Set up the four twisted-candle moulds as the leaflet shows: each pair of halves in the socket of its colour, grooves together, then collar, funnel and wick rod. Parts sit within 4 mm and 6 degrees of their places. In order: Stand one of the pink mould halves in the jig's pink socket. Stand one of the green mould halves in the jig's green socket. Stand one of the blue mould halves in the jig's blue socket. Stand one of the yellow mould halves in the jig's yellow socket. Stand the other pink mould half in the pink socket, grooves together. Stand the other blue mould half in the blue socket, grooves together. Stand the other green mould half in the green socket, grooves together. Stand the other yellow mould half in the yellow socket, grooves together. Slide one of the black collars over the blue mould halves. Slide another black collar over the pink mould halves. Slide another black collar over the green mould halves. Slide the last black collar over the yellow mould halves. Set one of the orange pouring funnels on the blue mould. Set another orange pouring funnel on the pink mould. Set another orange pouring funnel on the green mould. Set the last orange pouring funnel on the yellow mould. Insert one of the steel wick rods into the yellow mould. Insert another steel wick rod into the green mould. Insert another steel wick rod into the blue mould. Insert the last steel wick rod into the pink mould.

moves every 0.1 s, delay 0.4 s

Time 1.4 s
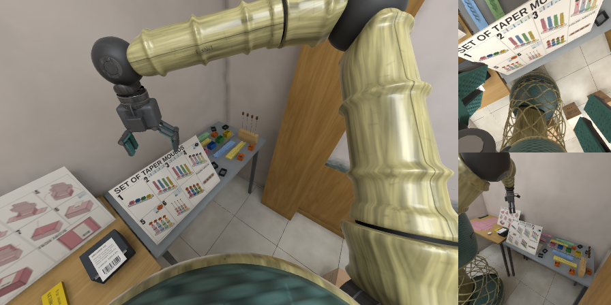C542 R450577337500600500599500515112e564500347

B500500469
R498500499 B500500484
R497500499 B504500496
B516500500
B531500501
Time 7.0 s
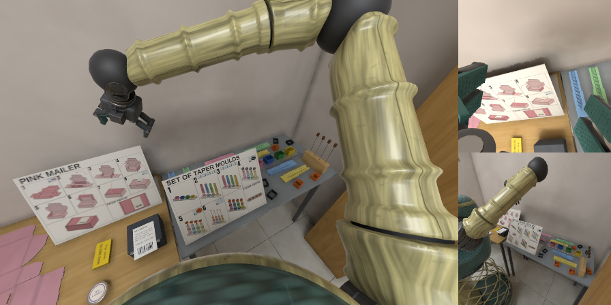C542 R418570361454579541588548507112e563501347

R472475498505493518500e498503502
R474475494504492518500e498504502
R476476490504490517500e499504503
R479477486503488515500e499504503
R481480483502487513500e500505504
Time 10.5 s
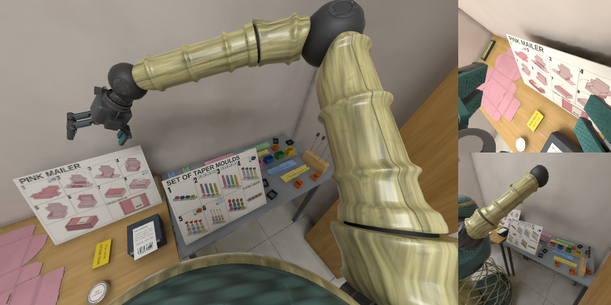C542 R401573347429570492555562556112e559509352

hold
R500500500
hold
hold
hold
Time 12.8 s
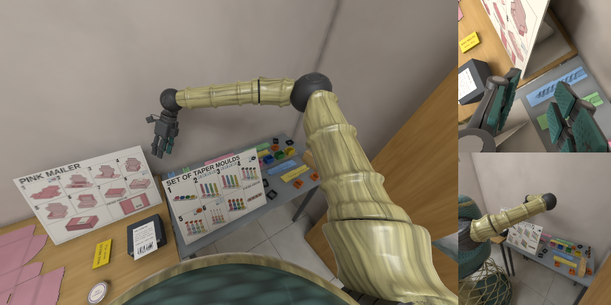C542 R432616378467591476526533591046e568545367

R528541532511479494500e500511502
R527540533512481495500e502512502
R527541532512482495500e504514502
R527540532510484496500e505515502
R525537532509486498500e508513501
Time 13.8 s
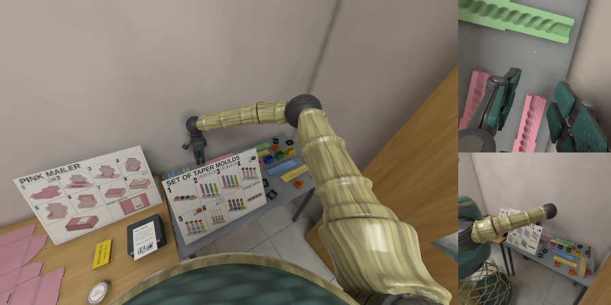C542 R463661412498600499460500592046e569562370

hold
R500508499
R500516500
R500520500
R500519500e497511501
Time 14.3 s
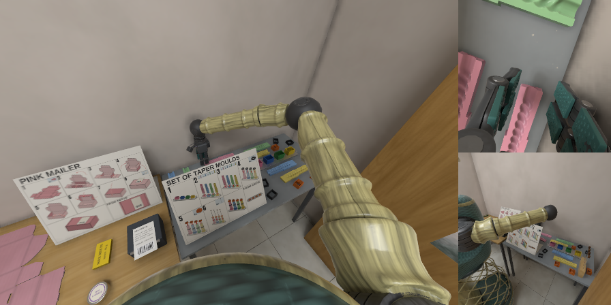C542 R465665415498600503456496590046e570565370

R500516500e498512501
R500512500
R499506500
hold
R500499500
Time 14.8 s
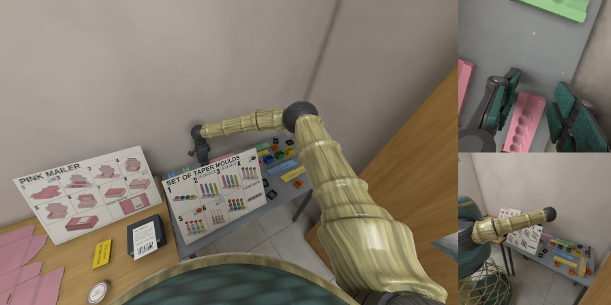C542 R465674415499600503456497590046e568568371

R501499500500500500489
hold
hold
hold
hold
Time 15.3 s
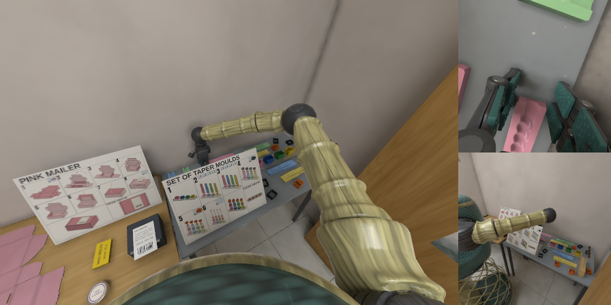C542 R465676415498600503456496590045e568571371

hold
R501488500
R502475500e506487499
R507461502e511480498
R512455503e516475496
R518451507e519473495
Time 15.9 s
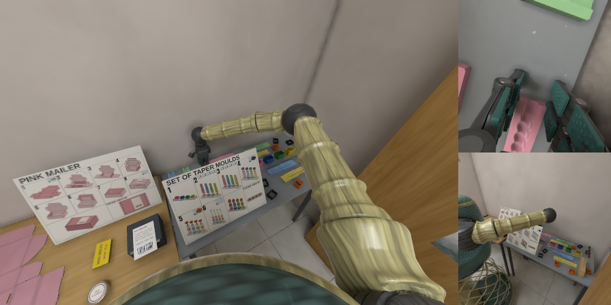C542 R465676415498600503456496590036e568570371

R522452509e524475493
R527455511e525479493
R531460513499500501500e528483492
R535464517495499509500e543497490
R538469517491499517500e555513488
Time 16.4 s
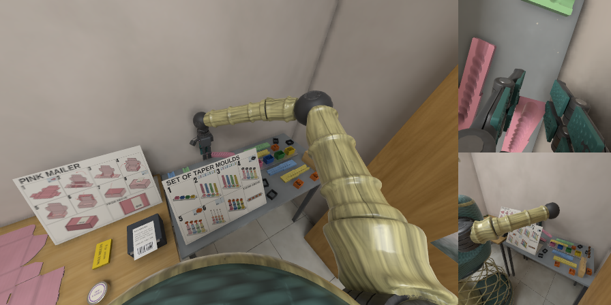C542 R471653418498600503456496590036e575559369

R541476518489499521500e557524486
R540482519489499522500e547528488
R537489518491499518500e537527489
R534495516494500512500
R526500512501500498500
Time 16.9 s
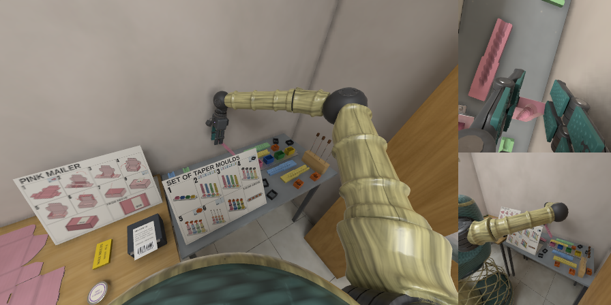C542 R490633426481598494456496590036e597555364

R517504509507501484500
R510505506510501478500
R510505506510501478500e483476503
R512505506509501481500e485483503
R511506505507501484500e486484502
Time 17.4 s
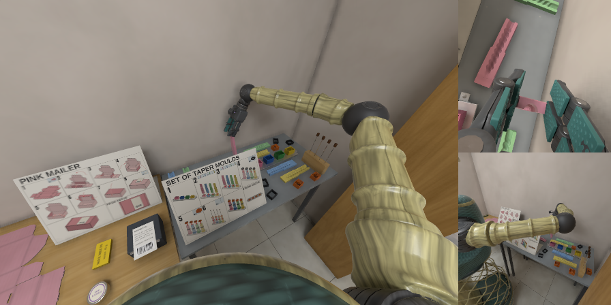C542 R507627434464593487456496589036e613563358

R504504502504500490500
hold
R498502500
hold
R500500500
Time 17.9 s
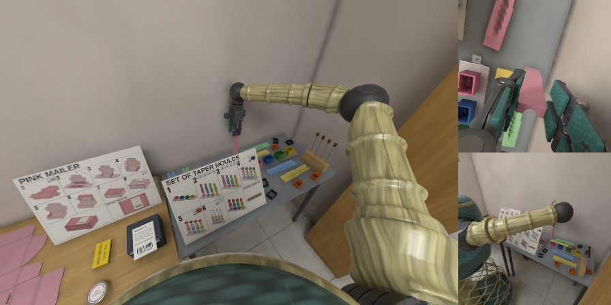C542 R513628437497600502456496590036e606551360

hold
hold
hold
hold
R500490499500503500493
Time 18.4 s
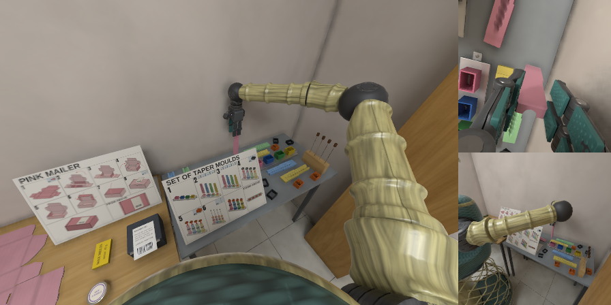C542 R514628438499600503456497590036e605550360

R503481497500507500500
R510476493500516500500e511487492
R518477489499526500500e517486489
R522478487499533500500e519484487
R523481486499536499500e519486487
R523484486499537499506
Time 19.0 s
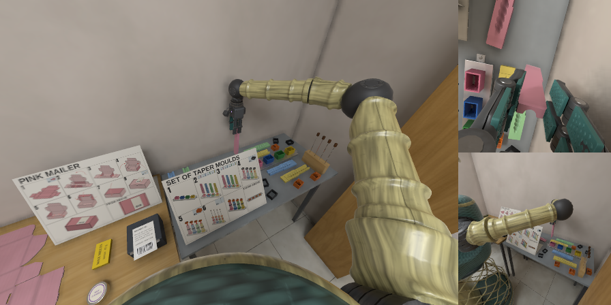C542 R515623437499600503463497593034e606547359

R523486486498538500500
R524491486498537500500e519490486
R525494485499536500500e522494485
R527499484499536500500e524496484
R528502483499535500500e524496483
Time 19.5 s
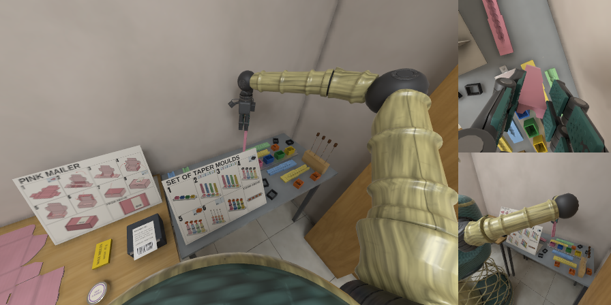C542 R527613430501600502527498596034e616539352

R524504485499528500500e521498485
R519502488499520500500
R511501494499511500500
hold
R499500500
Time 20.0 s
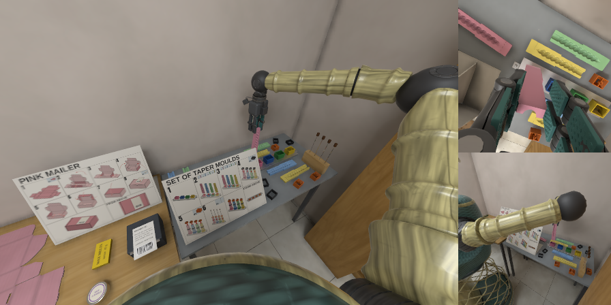C542 R542612421501600500581500558034e628535343

hold
R500500499
R500505499
R500511499501500499500
R500514499
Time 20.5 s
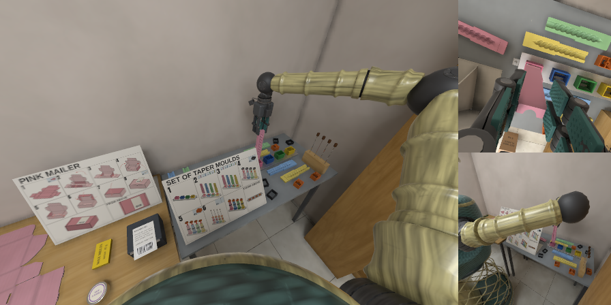C542 R546613419501600499589500546034e633535340

R500514499
R499514500e501507502
R499514500e501509503
R500514499
R500513499
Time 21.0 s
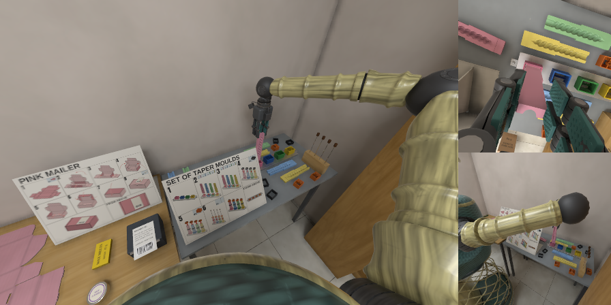C542 R546618418501600499589499546034e633536340

R499507499
hold
hold
hold
R500501500500500500517
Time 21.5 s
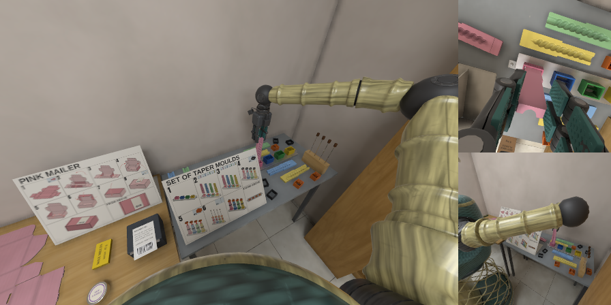C542 R546626418501600499589499546034e633540341

hold
hold
hold
hold
hold
R492503508
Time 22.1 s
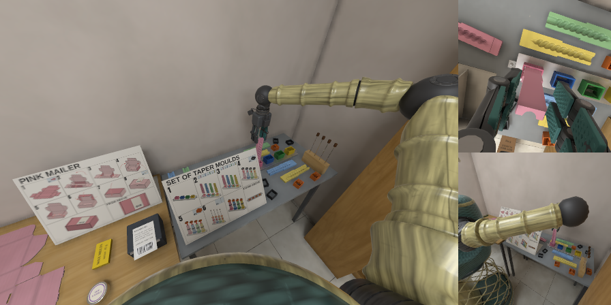C542 R546626418502600499589499546052e633540342

R482508517501500501500
R466514519e472508521
R454517515502500501500e465509524
R446519507503500501500e463507523
R443519499504501502500e464505520
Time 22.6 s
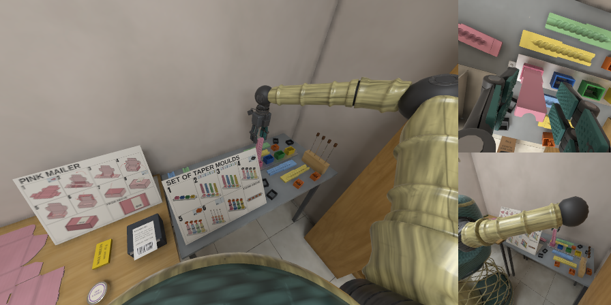C542 R546626419502600499589499546051e631540343

R442520493504501502500e465505518
R443519490504500502500e465504516
R443519487504500502500e464504515
R443519485504501502500e463504514
R443519484504501503500e462505513
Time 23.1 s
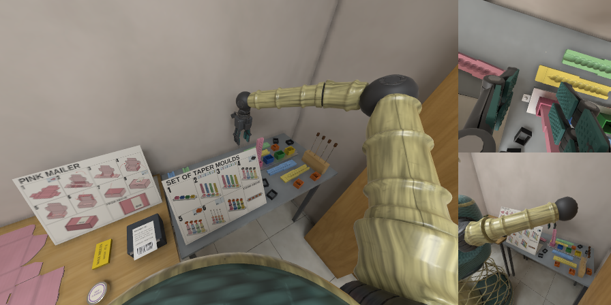C542 R520636426499600503589499546051e613543355

R444519484504500503500e461506512
R444518483503500502500e459507511
R444518483503501502500e456508510
R444519483504501502500e456508508
R445519483504500502500e454510507
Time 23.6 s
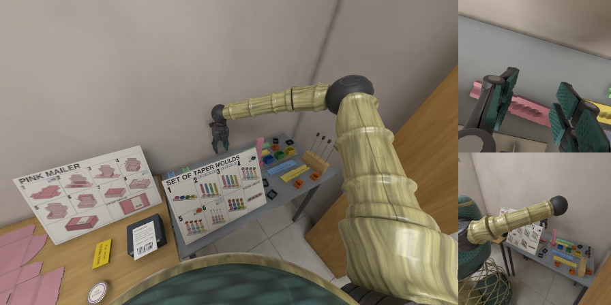C542 R493646420497600509589499545051e592546363

R446519483503500502500e454510505
R448518484502501502500e455511503
R458514487e464509501
R470510491501500501500e474507500
R485505496e487505500
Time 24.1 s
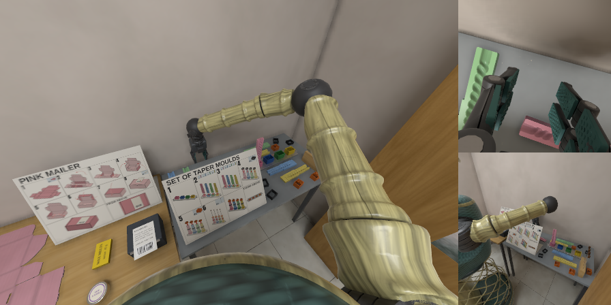C542 R462656411494599515590499544051e568550368

hold
hold
hold
hold
hold
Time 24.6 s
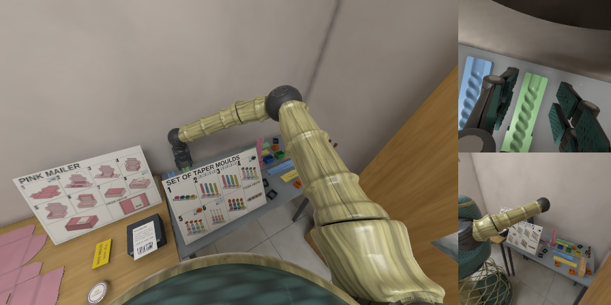C542 R439664404492598518590500543051e550555369

hold
R501500501
hold
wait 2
R500507501
R499515502
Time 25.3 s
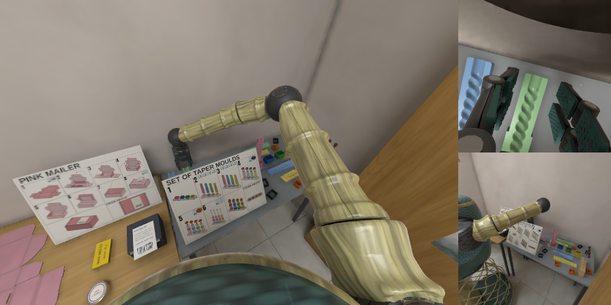C542 R440664404491598518590500543051e550555369

R498520503
R498520503e494515502
R498517503501500500500e496512501
R499512502e497509501
R500506500
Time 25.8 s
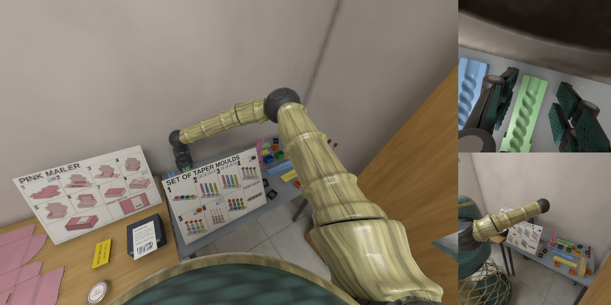C542 R439668405491598518590500543051e549557369

hold
hold
R500500500500500500482
hold
hold
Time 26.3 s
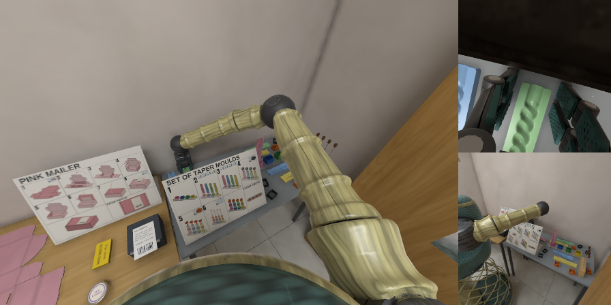C542 R439676406491598519590500543051e547563370

R500500500
hold
R500500500500500500497
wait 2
R504500491
R508500483
R507500486
R502500494
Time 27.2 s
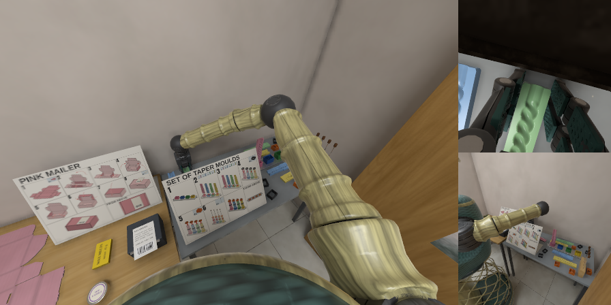C542 R439675406491598519590500543035e547562370

hold
hold
R499500500500500500516
hold
hold
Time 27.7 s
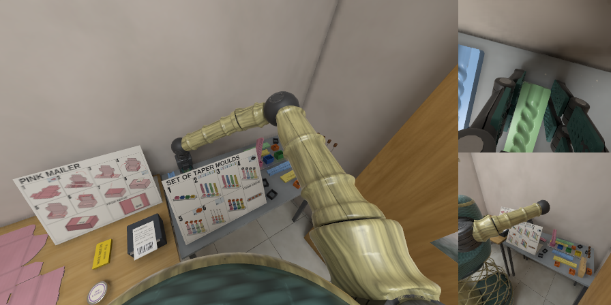C542 R441675401491598519590500543035e549560370

hold
R498500505
R493500514e495507500
R492500515e495508500
R496500508
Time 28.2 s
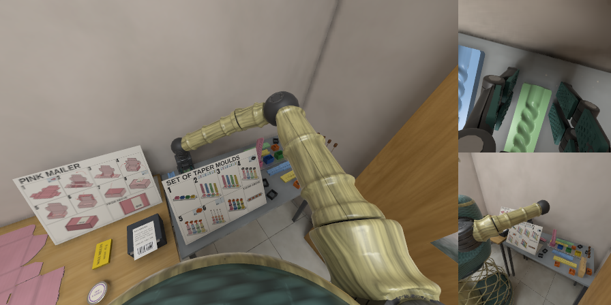C542 R441675401491598519590500543051e549560370

hold
hold
R500500500500500500483
hold
hold
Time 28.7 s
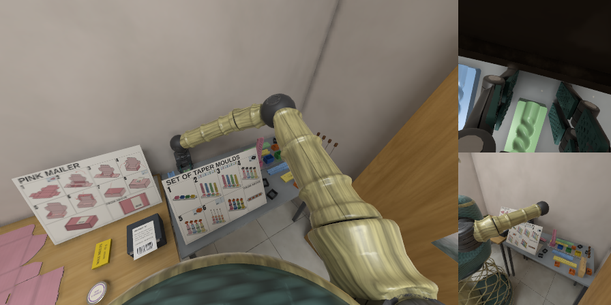C542 R439675406491598519590500543051e547562369

hold
hold
hold
R500488499
R501475497499500499500
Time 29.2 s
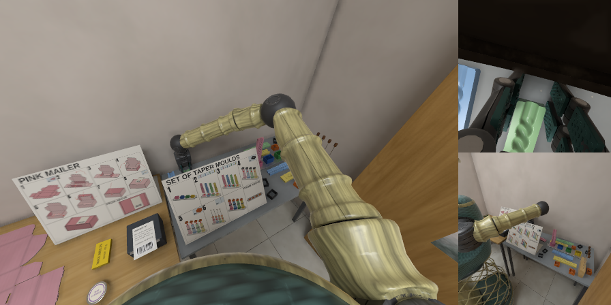C542 R439675406491598519590500543036e547562370

R503462493496500498500e509481498
R505454489493500497500e511480498
R508451484492500496500e512478497
R510452478491500496500
R513456471491500496500
R515459468494500497500e517474494
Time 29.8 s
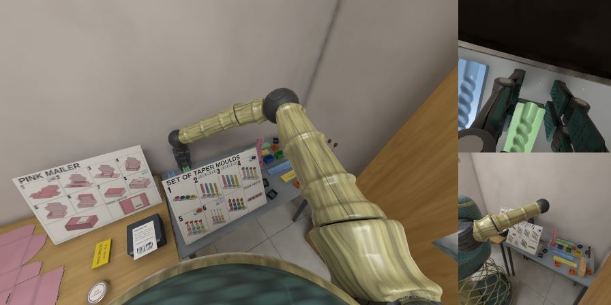C542 R440665405493598516590499543036e549556369

R517464465505500502500e527465490
R518469462516500507500e534456485
R519475459521500510500e532455482
R519482460520500510500e526461482
R517489462516500508500e519472486
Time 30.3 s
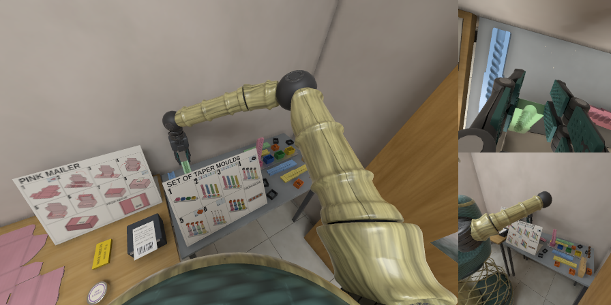C542 R446641392499600503590500543036e557542366

R516494466510500505500e512483490
R513500475497500498500e506493495
R509504483484500491500e500503501
R506505487478500489500e496510505
R505506488478500489500e496515508
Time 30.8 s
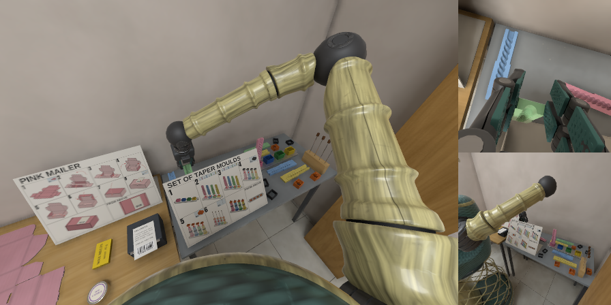C542 R455628371482591537590500543036e573521358

R505506488480500491500e496518509
R504506490484500492500e495517509
R502505495490500495500e496512506
hold
hold
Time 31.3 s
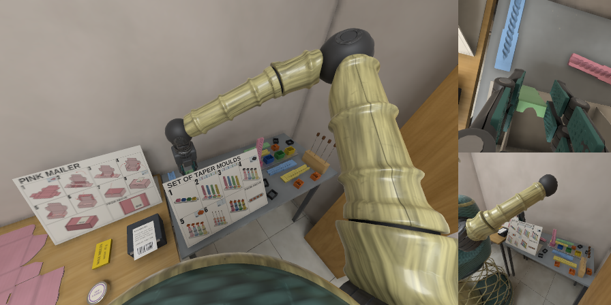C542 R461627361493599515590499543036e574521357

hold
R501495502500500500494
R504487506
R515483516
R528484526e531501495
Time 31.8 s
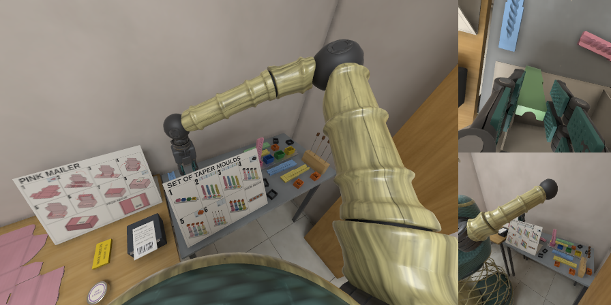C542 R462628358500600500590499543036e574525360

R539487534e541505494
R545489537e544505492
R548489536e545504489
R549489533e543506488
R550490531500499499500e542505486
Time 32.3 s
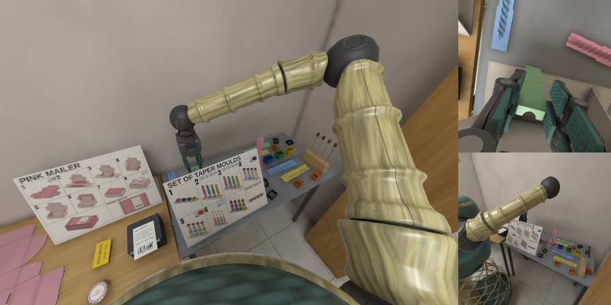C542 R469622365501600501590499543034e582523358

R552492531e541506485
R553492528e541506483
R554492526e540507482
R555493525500499500500e538507481
R555495524e536509481
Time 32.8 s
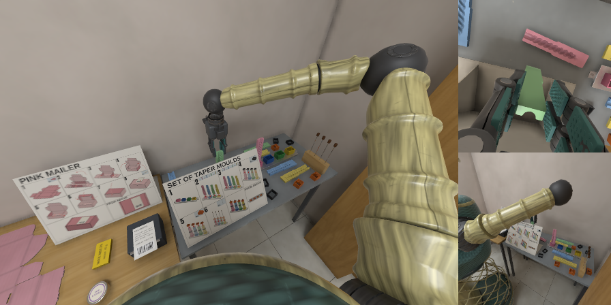C542 R495616384500600500590500544034e607526351

R555495523e534510481
R556495523e531510481
R556495523e529510481
R555496523500499499500e526509482
R554497525e522510485
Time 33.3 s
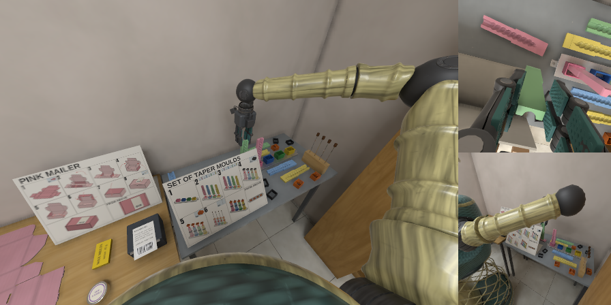C542 R525613398500600499589501545034e629531341

R553498528e518511488
R551500532e512509492
R547501536e505507498
R542502540e498507505
R536504543501499499500e492506510
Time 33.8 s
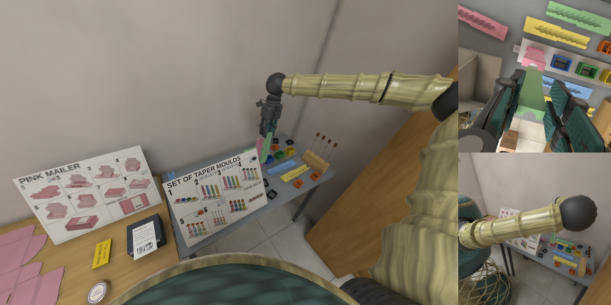C542 R553611410500600499589501546034e644537331

R525505538e489505512
R514503529
R505501515
hold
hold
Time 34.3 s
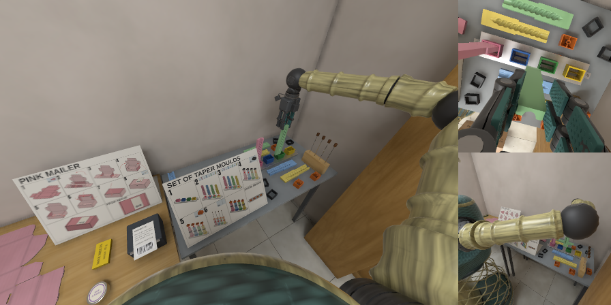C542 R581612432500600499589501546034e646542332

R498499500
hold
R498499500
R497499500
hold
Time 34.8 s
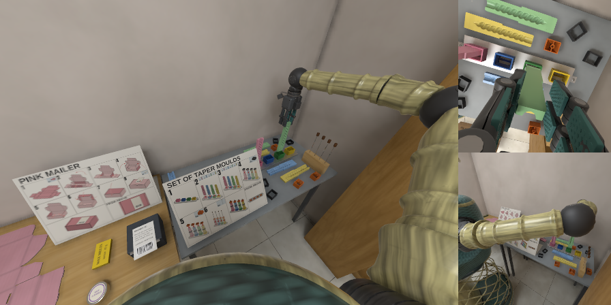C542 R586613440500600500588500547034e643543335

hold
hold
R500504499
R500510499
R500514499
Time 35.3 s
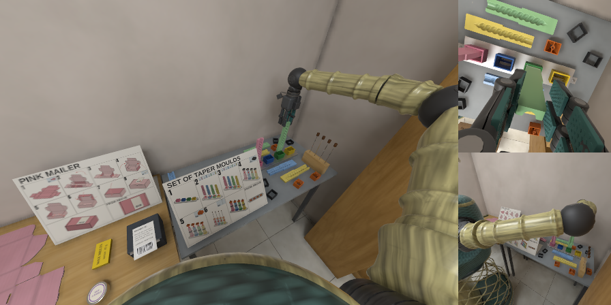C542 R585613440500600500588500547034e642543335

R499514500
R499514500
R499515499e501508502
R500514499e502509501
R500512499
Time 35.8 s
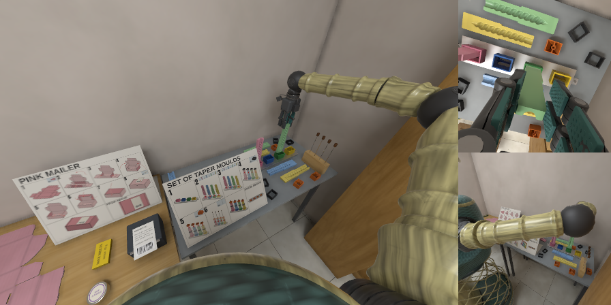C542 R585617440500600500588500547034e643544335

R499507499
hold
hold
hold
R500500500500500500500
